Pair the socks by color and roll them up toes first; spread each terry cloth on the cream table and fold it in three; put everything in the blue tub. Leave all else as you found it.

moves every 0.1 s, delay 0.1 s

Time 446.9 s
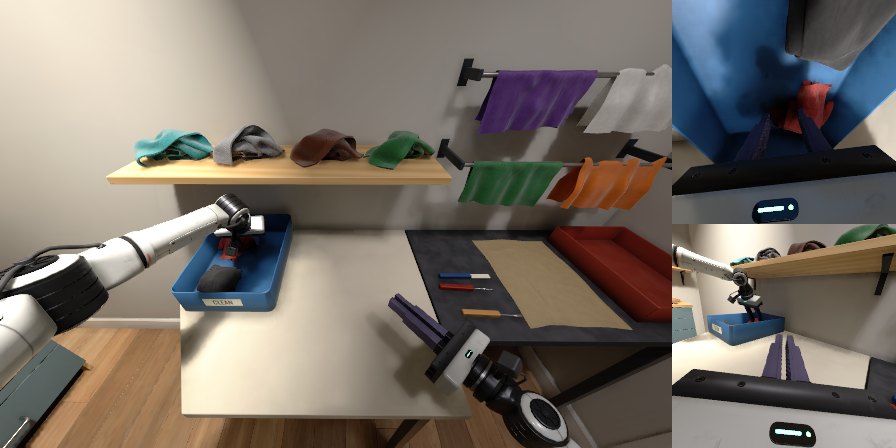C538 R532610324437500578578507562007e594604199 L425632395480584550403490477050e411560293 E500538

hold
hold
L501501501500500500496
L503503503
L504505506
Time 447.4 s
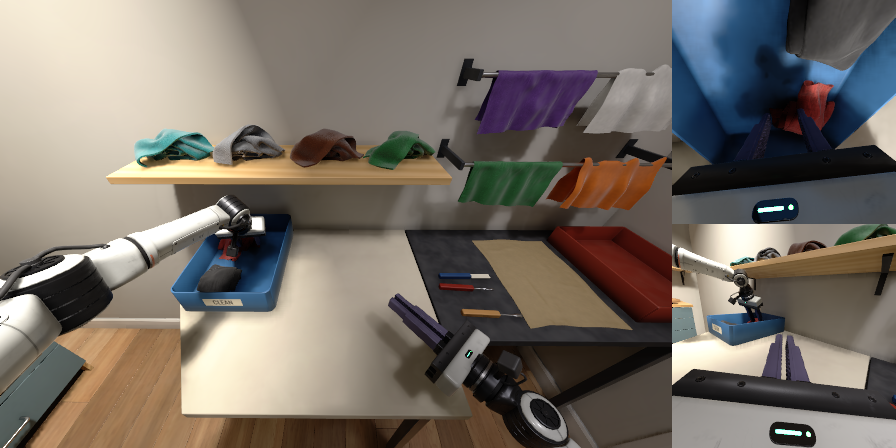C538 R532610324437500578578507562007e594604199 L425632395480584550403490478050e412561293 E500538

L504506507500500501500
L504507507
L503507507
L502508508
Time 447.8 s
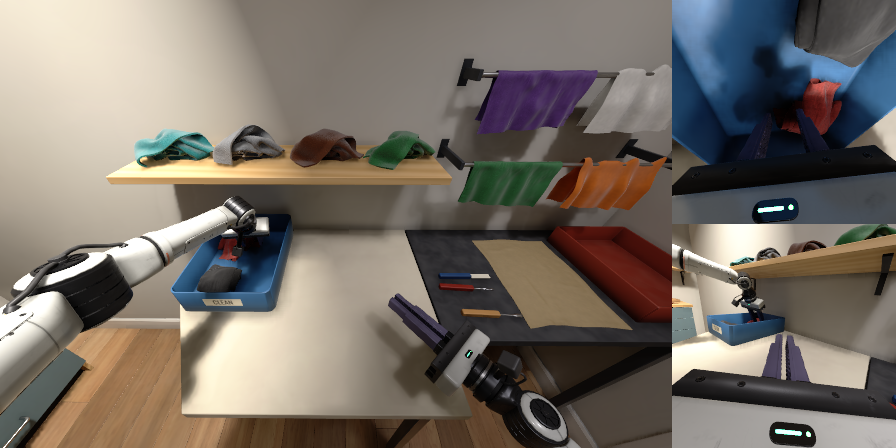C538 R532610324437500578578507562007e594604199 L427635398479584550403489478046e418562295 E500538

L501508507
L501506506
L500504504
hold
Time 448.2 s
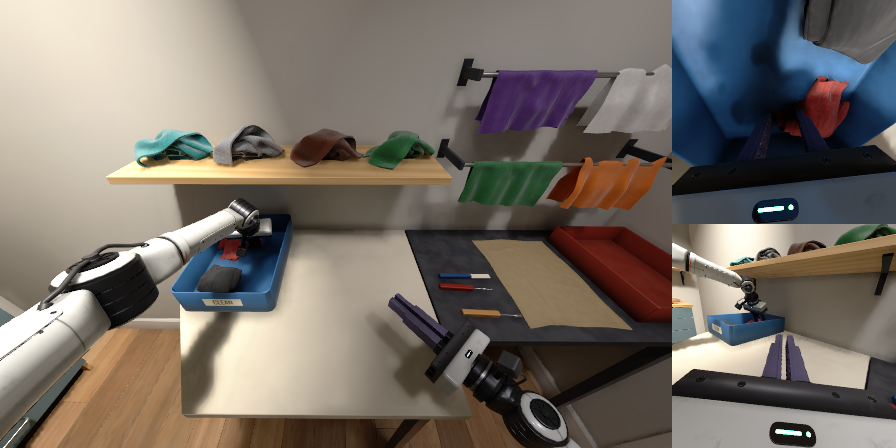C538 R532610324437500578578507562007e594604199 L427638401479584550403489478046e425563296 E500538

hold
hold
hold
L500501501
L500502502
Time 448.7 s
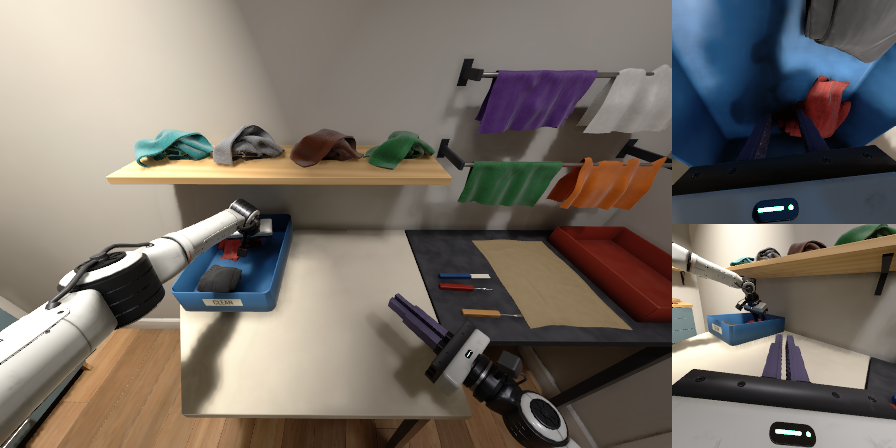C538 R532610324437500578578507562007e594605199 L427639402479584550403489478046e427563297 E500538

L500503502
L499504502
L499504501
L500504501
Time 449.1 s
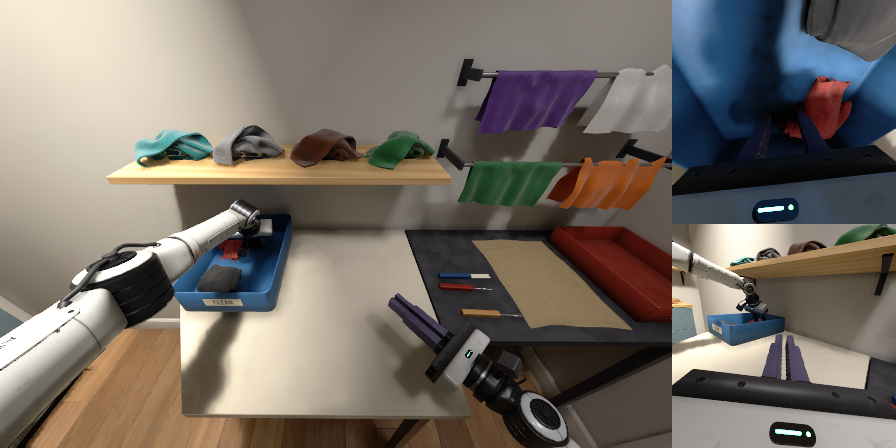C538 R532610324437500578578507562007e594605199 L427640403479584550403489478046e430563297 E500538

L499505501
hold
hold
hold
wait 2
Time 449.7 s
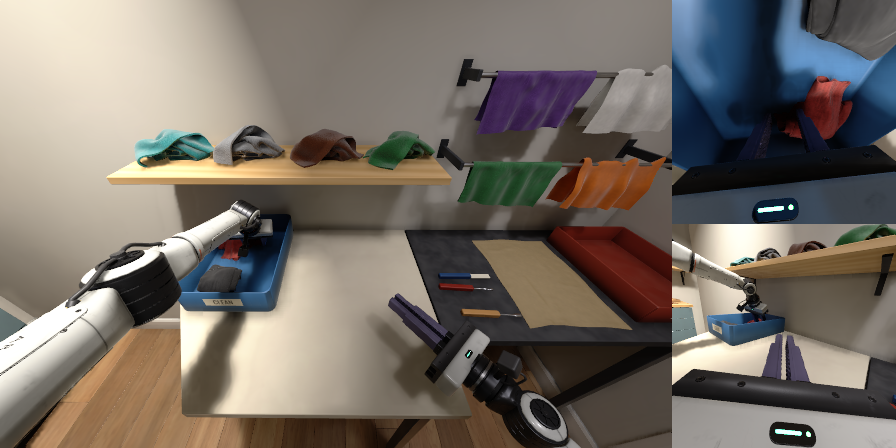C538 R532610324437500578578507562007e594605200 L427640403479584550403489478046e432563298 E500538

hold
L500504499499500499497
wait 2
L500504500500500499497
hold
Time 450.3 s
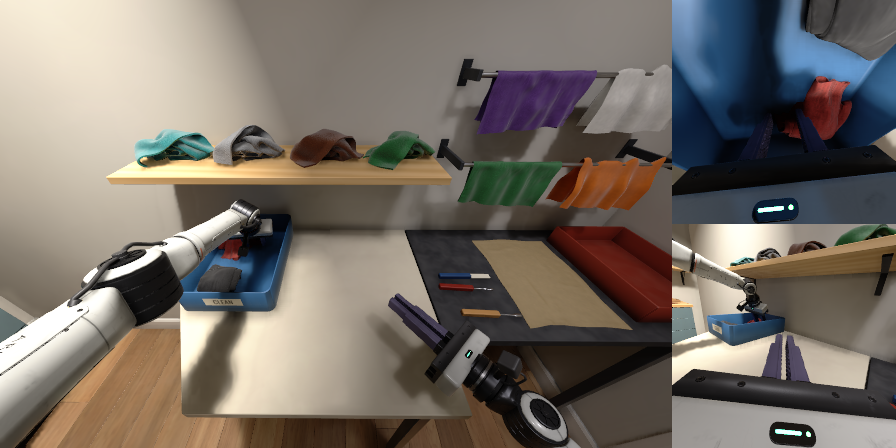C538 R532610324437500578578507562007e594605199 L427640403479584550403489478043e433563298 E500538

L501504499500500499497
hold
L500504499499500499497
hold
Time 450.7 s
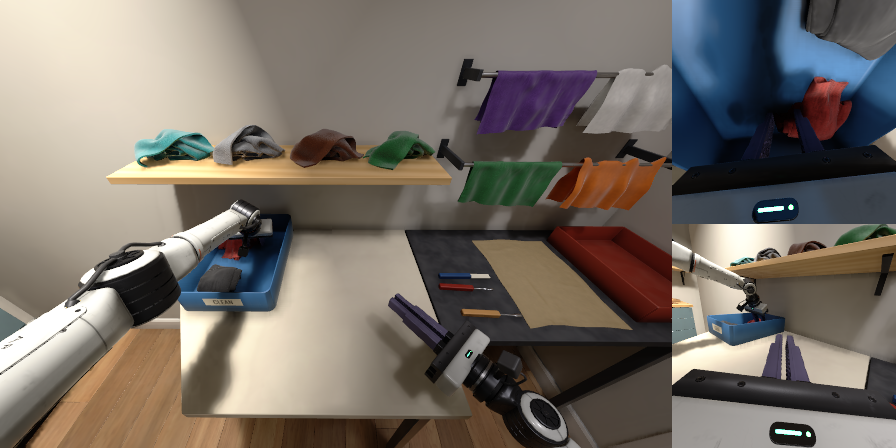C538 R532610324437500578578507562007e594605199 L427640403479584550403489477038e432563297 E500538

L501505499500500499497
hold
L501505499499500499497
L501505499
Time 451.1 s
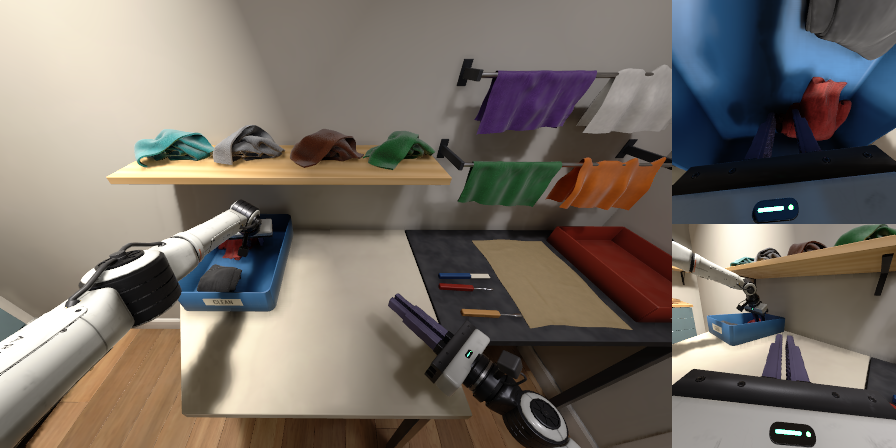C538 R532610324437500578578507562007e594605200 L426640403479584551403489477032e432563298 E500538

L501505499499500499497
L501505499500500499500
L501505498500500499497
L501505498
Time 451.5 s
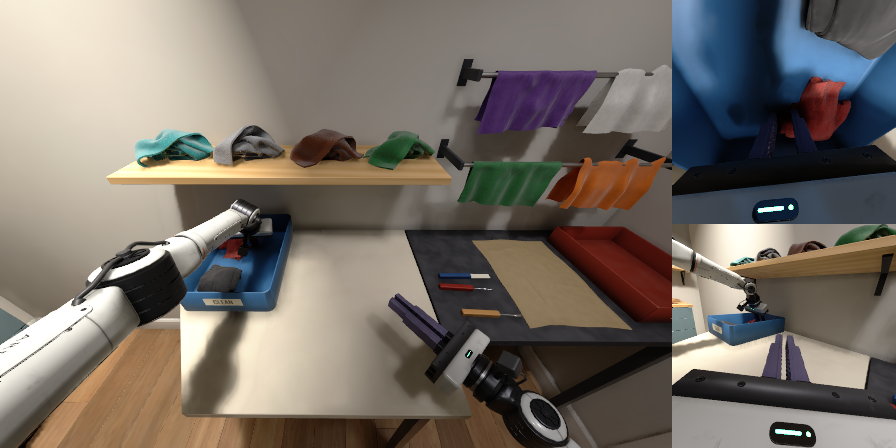C538 R532610324437500578578507562007e594605200 L426640403478584550403489477027e434563298 E500538

L501505499499500499497
hold
L501505499499500499497
L501505498
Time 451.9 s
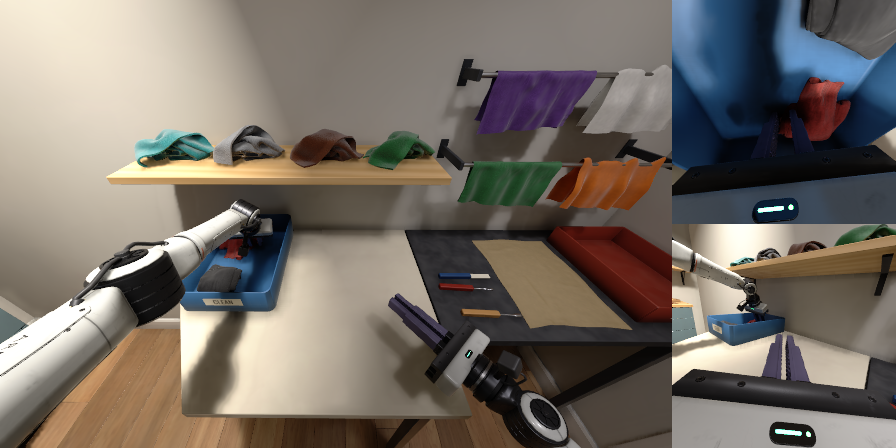C538 R532610324437500578578507562007e594605200 L426640403478584550403489477021e434562298 E500538

L502505498500500499497
hold
L501505499499500499497
hold
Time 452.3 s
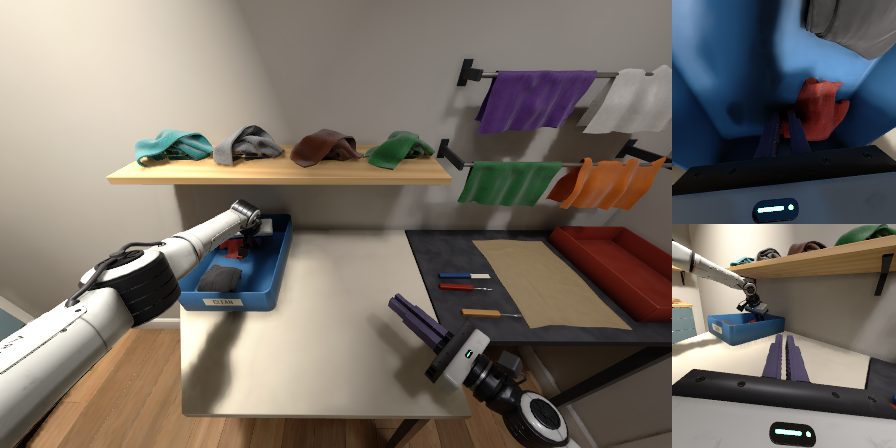C538 R532610324437500578578507562007e594605200 L426639403478583551403489477016e432563298 E500538

L501505499499500499497
hold
L501505498500500499497
hold
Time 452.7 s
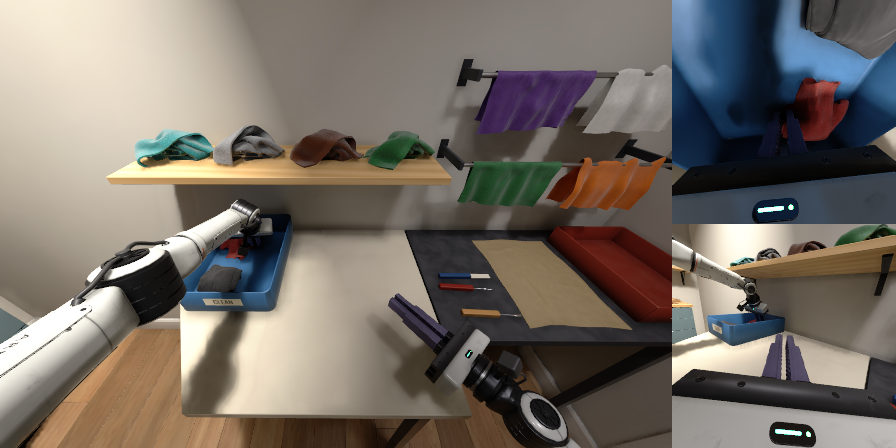C538 R532610324437500578578507562007e594605200 L426639403478584550403489477011e434562298 E500538

L500506498499500499497
L501506499
hold
hold
